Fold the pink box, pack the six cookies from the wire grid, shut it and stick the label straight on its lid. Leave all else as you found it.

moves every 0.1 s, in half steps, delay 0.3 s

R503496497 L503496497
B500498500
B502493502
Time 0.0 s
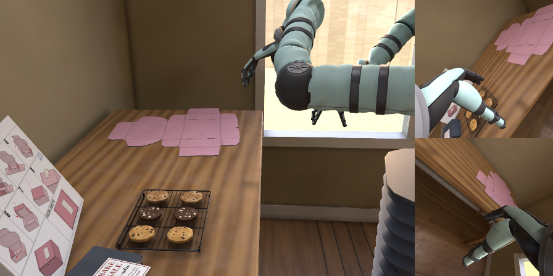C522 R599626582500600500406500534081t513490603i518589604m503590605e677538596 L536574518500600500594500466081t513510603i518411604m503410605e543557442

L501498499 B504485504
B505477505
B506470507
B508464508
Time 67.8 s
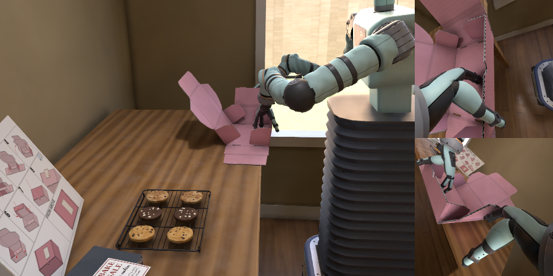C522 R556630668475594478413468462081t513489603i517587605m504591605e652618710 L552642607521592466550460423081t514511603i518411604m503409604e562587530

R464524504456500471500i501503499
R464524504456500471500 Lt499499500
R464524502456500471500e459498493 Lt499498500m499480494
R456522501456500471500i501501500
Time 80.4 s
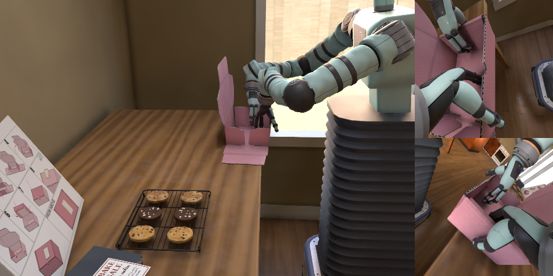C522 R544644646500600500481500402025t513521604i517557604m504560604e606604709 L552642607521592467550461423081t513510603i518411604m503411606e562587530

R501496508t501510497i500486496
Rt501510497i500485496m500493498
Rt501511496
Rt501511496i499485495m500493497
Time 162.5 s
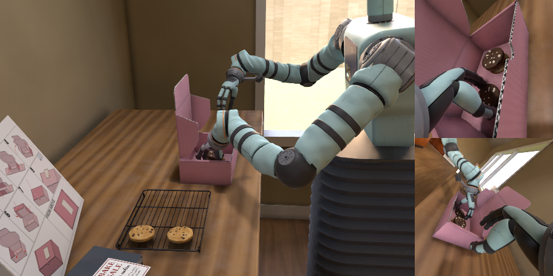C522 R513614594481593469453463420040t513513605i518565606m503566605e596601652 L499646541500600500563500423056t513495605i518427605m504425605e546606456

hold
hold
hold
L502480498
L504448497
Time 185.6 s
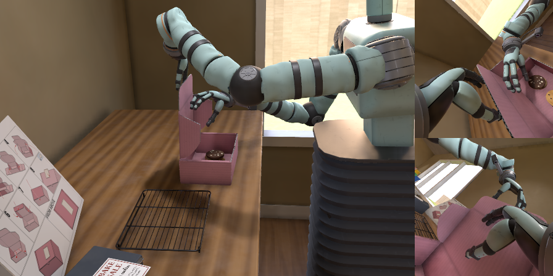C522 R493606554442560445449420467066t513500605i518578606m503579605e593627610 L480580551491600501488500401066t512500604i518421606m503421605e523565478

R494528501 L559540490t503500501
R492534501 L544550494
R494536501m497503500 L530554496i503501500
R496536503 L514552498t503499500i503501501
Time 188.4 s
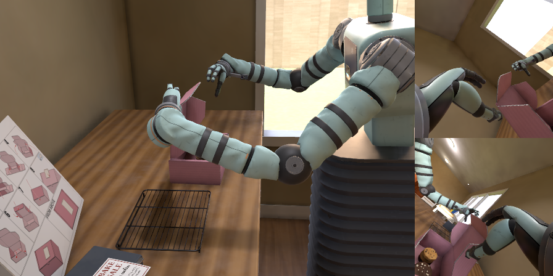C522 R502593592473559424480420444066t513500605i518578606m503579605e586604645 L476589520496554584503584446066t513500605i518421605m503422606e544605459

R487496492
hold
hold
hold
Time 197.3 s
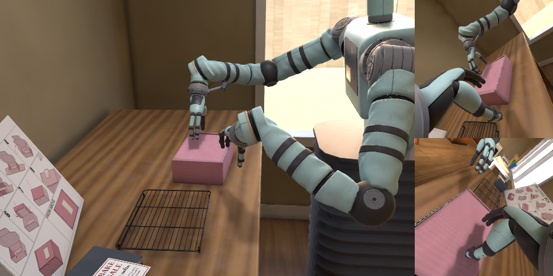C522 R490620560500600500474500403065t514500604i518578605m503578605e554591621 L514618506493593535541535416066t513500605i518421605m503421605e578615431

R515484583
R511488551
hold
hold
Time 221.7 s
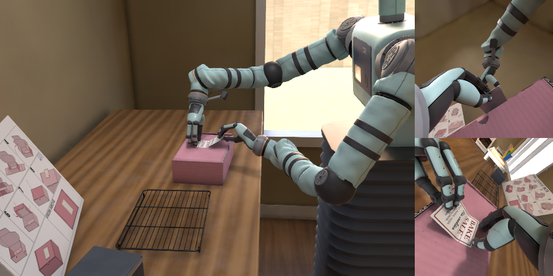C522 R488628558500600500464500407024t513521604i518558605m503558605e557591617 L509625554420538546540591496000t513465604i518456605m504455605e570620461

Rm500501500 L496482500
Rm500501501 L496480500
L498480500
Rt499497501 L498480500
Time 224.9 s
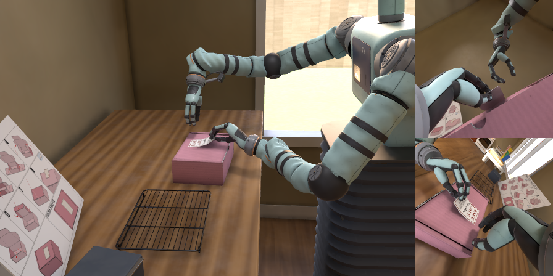C522 R487618576500600500464500407024t513521604i518558605m503558605e559585627 L502625555421540547543590497000t513465604i518456605m503456604e567618462

hold
hold
hold
R503508466502500504500 L502496500500504500500
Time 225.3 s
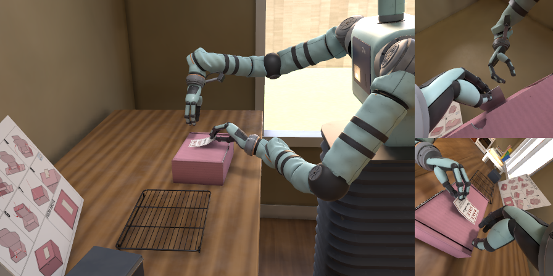C522 R487618576500600500464500407024t513521604i518558605m503558605e559585627 L503625555421540547543590496000t513465604i518456605m503456604e567618462

R504520431503500506500 L502496500500508500500
R503522417503500506500 L500498498500508500500
R504520423503500506500 L500498498500508500500
R504512453
R505502484 L502496500500502500500
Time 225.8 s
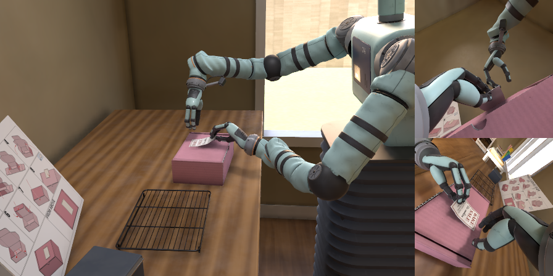C522 R487620571499600501464500407024t513521604i518558605m503558605e558587623 L503625555422540548543590496000t513465604i518456605m503456604e566617461

R504496500500500502500
hold
hold
R502514500
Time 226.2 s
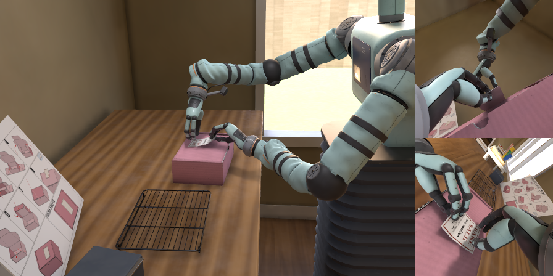C522 R487624558496600502464500407024t513521604i518558605m503558605e556589618 L503625555424540552543590494000t513465604i518456605m503456604e565616460

R502528500
R502526500
R504518500
R504512500
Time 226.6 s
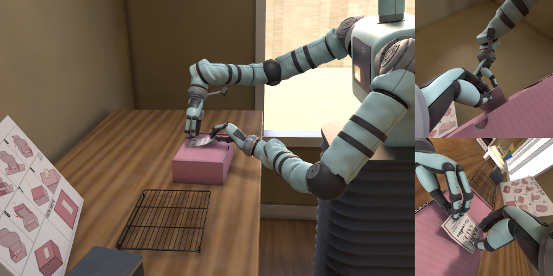C522 R487625559495600502464500407024t513521604i518558605m503558605e557590618 L503625555425540552543590493000t513465604i518456605m503456604e565616460

hold
Rt501500500m500501500
R504510502i500501501
R506498501
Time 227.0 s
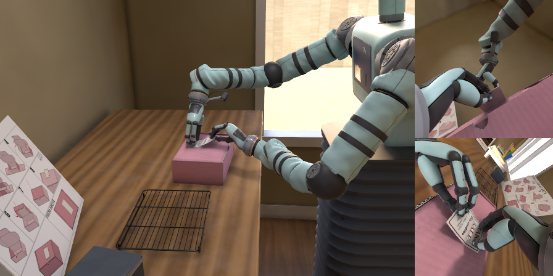C522 R487628559495600502464500407024t512521604i518558605m503557605e557591617 L503625555424540552543590493000t513465604i518456605m503456604e565616460

R510486499
R520484496
R526490496
R522502496
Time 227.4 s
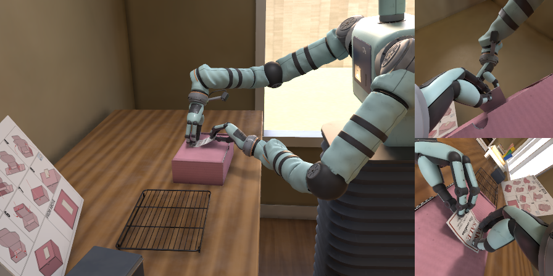C522 R487628559495600502464500407025t512521604i518558605m503558605e557591617 L503625555425540552543590493000t513465604i518456605m503456604e565616460

R512510497 L502496500
R504514500i500499499
R502516500
R502516500 L500496500
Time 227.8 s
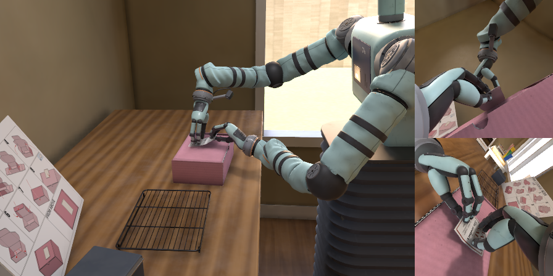C522 R491627558495600502464500407025t513520604i518559606m503558605e559592620 L503625555424540552543590493000t513465604i518456605m503456604e565616460

hold
R502514502
hold
hold
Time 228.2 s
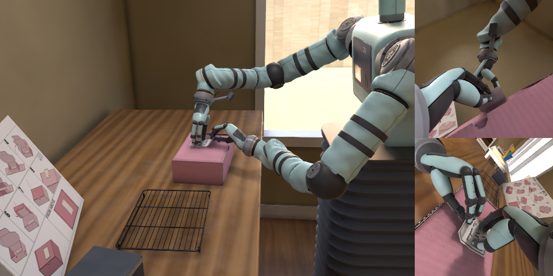C522 R491628558495600502464500407025t513520604i518558605m503558605e559593620 L502625555424540552543590493000t513466604i518456605m503457604e565616460

Ri500501501 L500492500t501495499i499503499m500501500
Rt500501501 L500490500t500499500i500499500m500499500
L498488500t500501500
Rt500502501 L498488500t501500499i501498500m500498500
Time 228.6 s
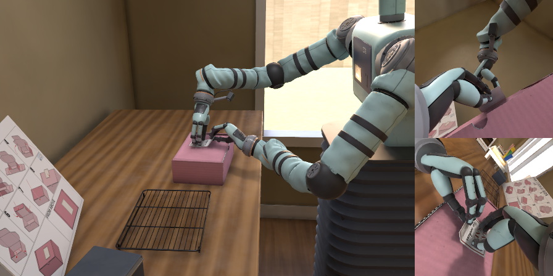C522 R491628558495600502464500407025t513520604i518558605m503558605e559593620 L502625555425540552543590493000t513466604i518456605m503457604e565616460

L498488498t501499499i500497500m500497500
Rt500501500 L498490498t501497498i500496500m500496500
Lt502499498i500493500m500493500
Lm500493501
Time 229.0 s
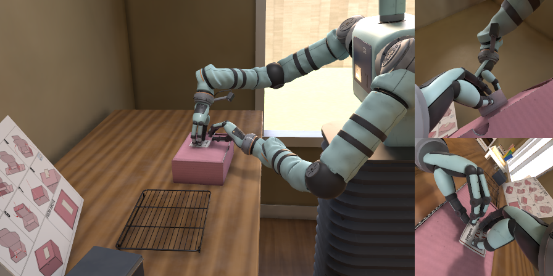C522 R491628558495600502464500407025t513520605i518558605m503558605e559593620 L502624555425540552543590493005t511473606i518455605m503456604e564616460

Rt500501499 Lt502497498
L502496500
Lt502495499
R500512502500500500500 L506496499t502494499
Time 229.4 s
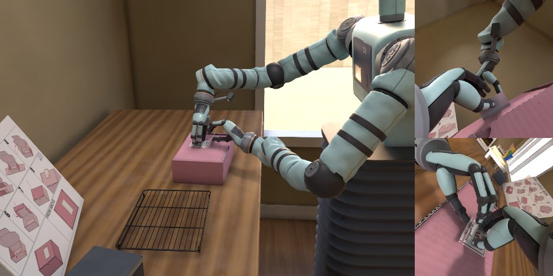C522 R491628558495600502464500407025t513521605i518558605m503558605e559593620 L501623555424540552543590493016t512478605i518449605m503449604e564615460

L508496497
L510496497t502493498
Ri500502501 L510496497t502492498
L510496497
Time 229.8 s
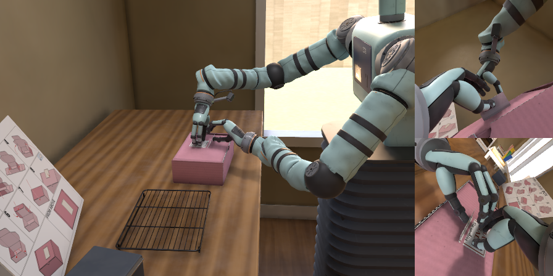C522 R491628558495600501464499407025t513520604i518557605m503558605e560593620 L502623555424540552543590493019t512478604i518447605m503447605e564615460

L512496497t502491498
L514496497t502491498
L516494497t502490498
L522492496
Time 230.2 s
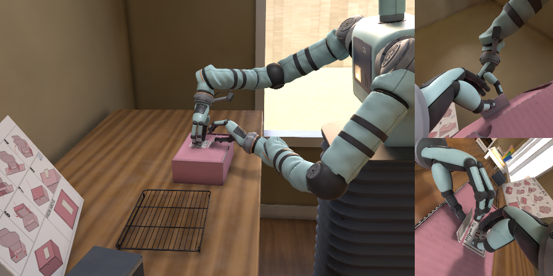C522 R491628558495600501464499407025t513520604i518557605m503558605e560593620 L503623555424540552543590493019t512478605i518447605m503447605e565616459

Ri500503501 L528492494t501495499
L516496497t499503501
hold
Rt500501501 Lt499504501
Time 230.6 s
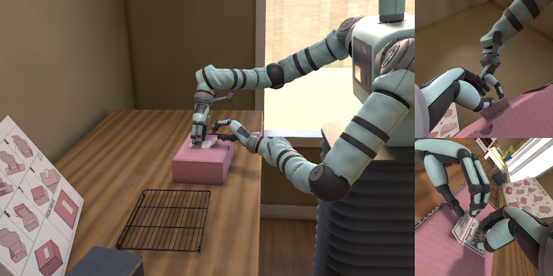C522 R491628558495600501464499407025t513521604i518557605m503558605e560593620 L506622554424540552543590493011t514471603i518447605m503447605e567617458

hold
hold
Ri500503500
L498500500
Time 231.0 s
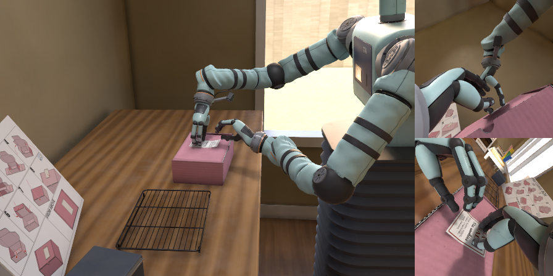C522 R491628558495600501464499407024t513521605i518557606m503558605e560593620 L508622554424540552543590493014t513474604i518447605m503447605e568618458

Ri500503500
L500500500
Rt500499500
hold
hold
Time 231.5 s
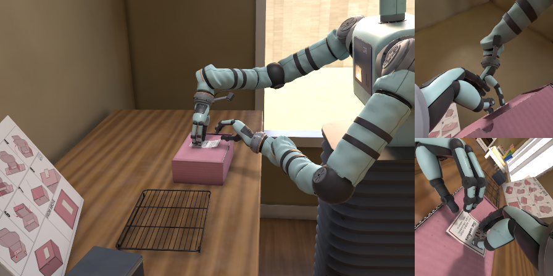C522 R491628558495600502464500407024t513522605i518558605m503558605e559593619 L508622554424540552543590493015t513474604i518447605m503447605e567618458

Rt500499500 L525488490t500507500i499493500m500493500
R502510502 L546478478t500512500i499488500m500488500
R506496499498500496500t500499500 L538472455t500517500i500483500m500484500e516494448
R510484499497500492500t500498500 L518470430t500517500i500483500m500483500
R522482496 L503468415
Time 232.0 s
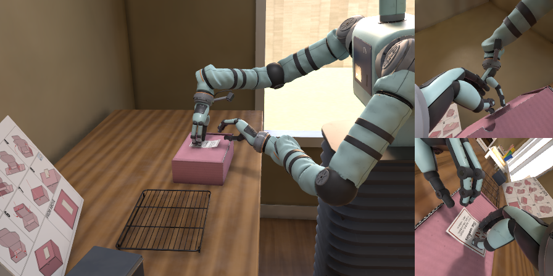C522 R491628558495600502464500407024t513521605i518558605m503558605e559593619 L510622553425540552543590493017t513475604i518446605m503446605e569618456

R532492493t500499500i500498500 L497466412t500507500i500494500
R526510496t500501500e514520503 L488470411
R514520499t500501500 L476474412
R506516499 L466480413
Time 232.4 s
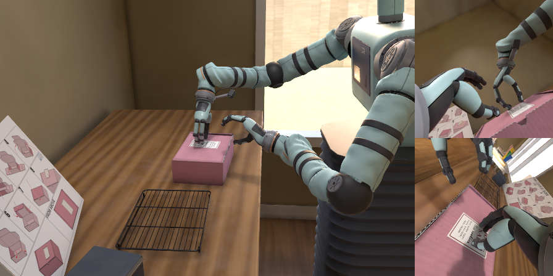C522 R493627557498600501464500407027t513520605i518560606m503558605e560592621 L515616540425541552544590493055t513494604i518427605m503427605e572615442

L463482415
L463484415
R502506500 L463482415
R506494499 L463482415
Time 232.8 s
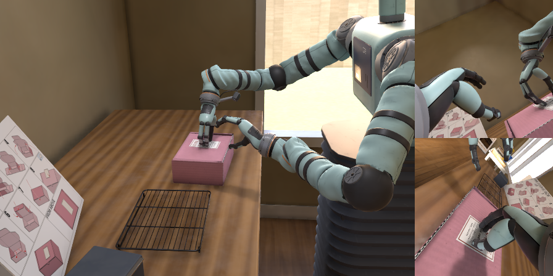C522 R497629557498600500464499407025t512520605i517558605m503558605e562595622 L509610518425540552543590493060t512497604i518425605m503425605e573602425

R512482499t501501500 L463484421
R522482498 L480488452e502464482
R532492495
R526510498
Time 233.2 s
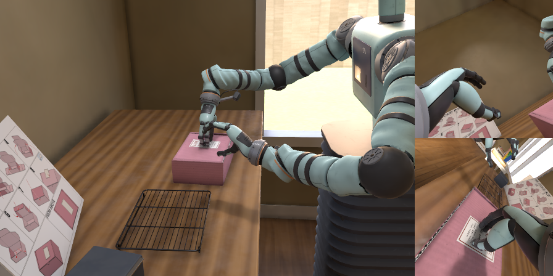C522 R498628556498600501464500407025t512521605i518558605m503558605e562595622 L500607499425540552543590493060t512497604i518425605m503425605e576589414

R514522501
R506516499
R502508500
hold
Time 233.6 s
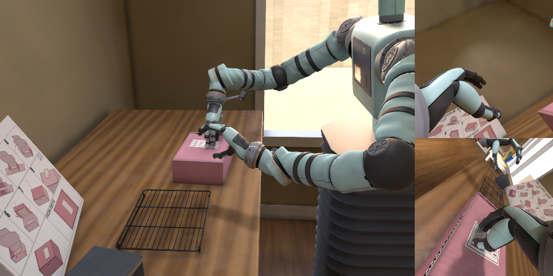C522 R502628556498600501464500407025t513521605i518558606m503558605e564596624 L499606495425540552543590493060t512497604i518425605m503425605e577584411

hold
R502508502
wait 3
Ri501501500
Rt500501500
hold
hold
R506470503t500494500i500507500m500507501
R513436511t500487500i500515500m500515501
R518426541t500483500i500517500m500517500
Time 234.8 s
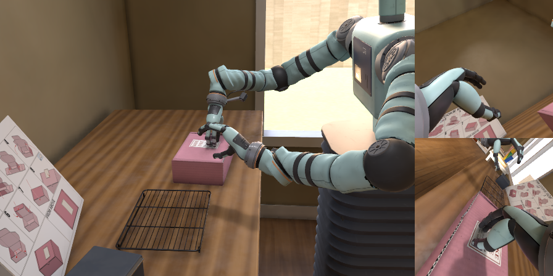C522 R503629555498600501464500407025t513520604i518558605m503558605e564597624 L499606495424540552543590493060t512497604i518425605m503425605e577584411

R522440574 L504496504
R526454596i500505500m500505499
R525464604
R523466606e547478560
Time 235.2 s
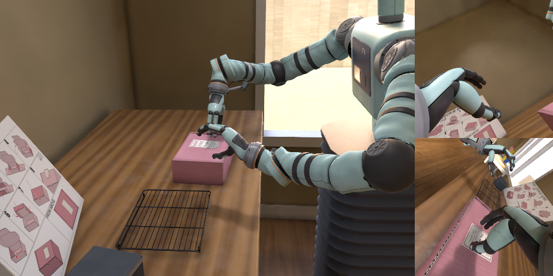C522 R504619559498600501464500407048t513510605i518571605m503571606e564592630 L498606495425540552543590494060t512497604i518425605m503425605e577584411

R523468606
R525468606
R525468606
R523468604
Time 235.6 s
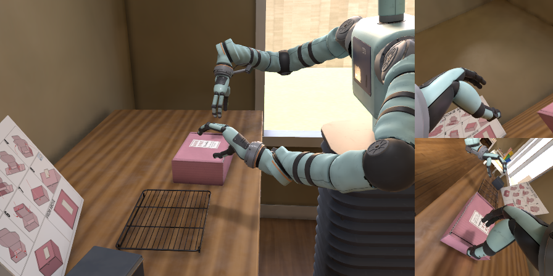C522 R510610581498600500464499407060t513503605i518576605m503575605e573586645 L499606495425540552543590493060t512497604i518425605m503425605e577584411

R522468598
R515480561
R506492522
hold
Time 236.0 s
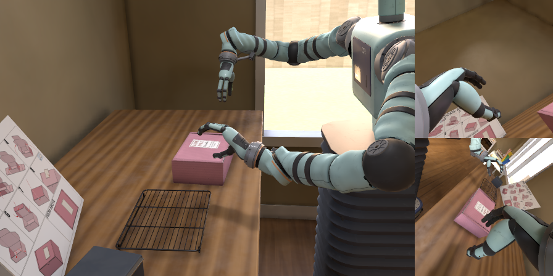C522 R515604604498600500464499407060t513503604i518576605m503575605e585579656 L499606495425540552543590493060t512497604i518425605m503425605e576584411

hold
hold
hold
L504496498
